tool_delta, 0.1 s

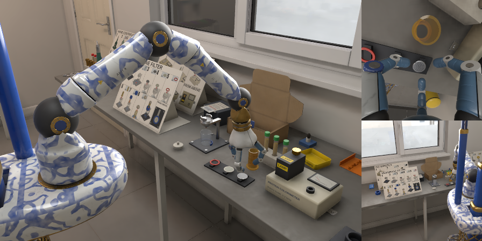R 208 636 961, 14 99 0, 51 -7 -86, 52, tips 0 -34 135, 29 17 135, -29 17 135. Base. Camera 689, -1 43 90, 100 3 0

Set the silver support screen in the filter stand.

R499502503500500500501t500500500i501501500m500500500 B500500500
